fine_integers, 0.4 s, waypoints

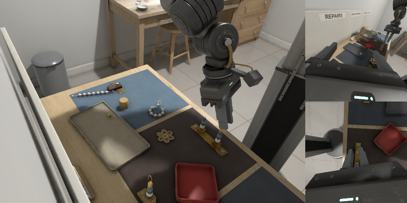R 402 -109 102, 0 38 -93, 100 0 0, 18. L 605 259 214, 24 -94 -24, -97 -23 -7, 110. Base. Camera 842 -10 507, -61 -46 -65, -63 77 4
40241,-10936,10222,-20086,-20122,-3937,1797,60460,25900,21391,15571,-12972,12920,11000,0,0,0

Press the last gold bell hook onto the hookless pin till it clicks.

42281,-16330,11633,-21905,-18467,-4272,1797,60433,25894,21390,15572,-12974,12920,11000,5,0,3
